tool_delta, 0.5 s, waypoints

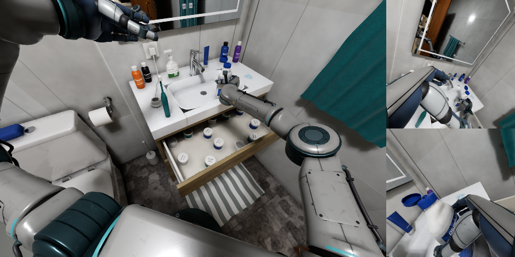R 184 404 679, -35 34 87, 93 0 38, 92, tips 15 -6 122, 21 100 120, 4 101 123, -12 101 120, -28 99 100. L -106 92 372, 86 41 31, 34 -2 -94, 93, tips 15 10 122, 21 -103 119, 4 -105 123, -13 -106 119, -28 -102 98. Camera 1323, 0 79 62, 100 0 0

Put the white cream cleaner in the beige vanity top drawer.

R499500502500500500485t500509500i500495501m500491500r500492500l501493504
